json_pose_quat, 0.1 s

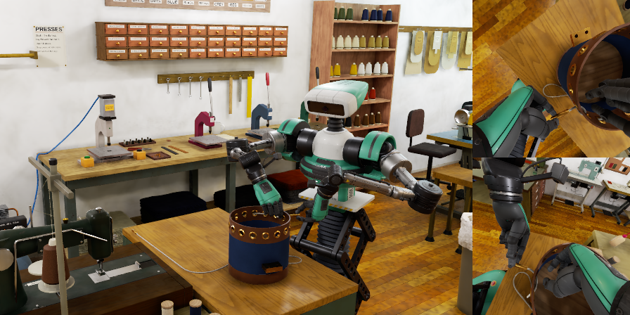R 495 44 1058, -40 1 -92, 43 89 -18, 5, tips 15 32 124, 16 61 126, 7 44 74, -10 40 66, -21 39 59. L 412 83 1040, -13 -88 -45, -20 -42 88, 0, tips 16 -36 124, 17 -55 126, 7 -45 63, -11 -43 56, -22 -42 51. Base. Camera 1899 1003 1708, -75 -62 -25, -64 77 2
{"right": {"position": [0.495, 0.044, 1.058], "rotation": [0.197, -0.234, -0.951, 0.045], "gripper": 0.005, "thumb": [0.015, 0.032, 0.124], "index": [0.016, 0.061, 0.126], "middle": [0.007, 0.044, 0.074], "ring": [-0.010, 0.040, 0.066], "little": [-0.021, 0.039, 0.059]}, "left": {"position": [0.412, 0.083, 1.040], "rotation": [0.525, 0.843, -0.118, -0.001], "gripper": 0.000, "thumb": [0.016, -0.036, 0.124], "index": [0.017, -0.055, 0.126], "middle": [0.007, -0.045, 0.063], "ring": [-0.011, -0.043, 0.056], "little": [-0.022, -0.042, 0.051]}, "base": [0.000, 0.000, 0.000]}

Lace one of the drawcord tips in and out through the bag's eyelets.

{"right": {"thumb": [0.014, 0.032, 0.124], "index": [0.015, 0.062, 0.126], "middle": [0.006, 0.044, 0.073], "ring": [-0.010, 0.040, 0.065]}, "left": {"position": [0.409, 0.085, 1.041], "thumb": [0.018, -0.049, 0.120], "index": [0.019, -0.042, 0.121], "little": [-0.022, -0.042, 0.050]}}
